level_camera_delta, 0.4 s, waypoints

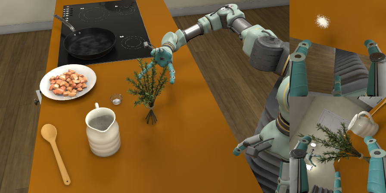R 26 687 890, -35 -3 -94, 7 100 -6, 142, tips 0 -82 147, 71 41 147, -71 41 147. L 292 594 378, 0 100 0, -82 0 58, 142, tips 0 82 147, 71 -41 147, -71 -41 147. Camera 892, -2 68 73, 100 2 0

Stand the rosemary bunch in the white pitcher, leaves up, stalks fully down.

R463497402500502500500 L500500500500500500500
